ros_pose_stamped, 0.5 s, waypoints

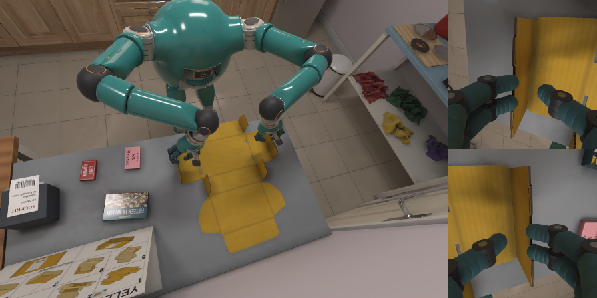R 530 -188 80, 0 -35 -94, 0 -94 35, 19, tips 0 -24 146, 12 12 142, -12 12 142. L 531 176 81, 1 34 -94, 0 -94 -34, 19, tips 0 24 146, 12 -12 142, -12 -12 142. Base. Camera 810 -226 798, -35 26 -90, 31 94 15
right_pose: {position: {x: 0.5302, y: -0.1878, z: 0.0805}, orientation: {x: 0.984, y: 0.000, z: 0.002, w: 0.176}}
right_gripper: {position: 0.0188}
right_thumb: {thumb_x: 0.0000, thumb_y: -0.0242, thumb_z: 0.1456}
right_index: {index_x: 0.0115, index_y: 0.0118, index_z: 0.1423}
right_middle: {middle_x: -0.0115, middle_y: 0.0117, middle_z: 0.1421}
left_pose: {position: {x: 0.5313, y: 0.1760, z: 0.0806}, orientation: {x: -0.985, y: -0.001, z: -0.007, w: 0.174}}
left_gripper: {position: 0.0188}
left_thumb: {thumb_x: 0.0000, thumb_y: 0.0241, thumb_z: 0.1457}
left_index: {index_x: 0.0115, index_y: -0.0117, index_z: 0.1424}
left_middle: {middle_x: -0.0115, middle_y: -0.0120, middle_z: 0.1422}
base: {forward: 0.0000, left: 0.0000, turn_left: 0.000}

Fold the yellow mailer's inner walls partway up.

right_pose: {position: {x: 0.5307, y: -0.1879, z: 0.0734}, orientation: {x: 0.985, y: 0.000, z: -0.003, w: 0.174}}
right_gripper: {position: 0.0271}
right_thumb: {thumb_x: 0.0000, thumb_y: -0.0243, thumb_z: 0.1457}
right_index: {index_x: 0.0115, index_y: 0.0206, index_z: 0.1474}
right_middle: {middle_x: -0.0115, middle_y: 0.0205, middle_z: 0.1473}
left_pose: {position: {x: 0.5304, y: 0.1766, z: 0.0728}, orientation: {x: -0.985, y: 0.000, z: -0.002, w: 0.173}}
left_gripper: {position: 0.0272}
left_thumb: {thumb_x: 0.0000, thumb_y: 0.0240, thumb_z: 0.1449}
left_index: {index_x: 0.0115, index_y: -0.0218, index_z: 0.1474}
left_middle: {middle_x: -0.0115, middle_y: -0.0202, middle_z: 0.1473}
base: {forward: -0.0001, left: -0.0001, turn_left: 0.000}
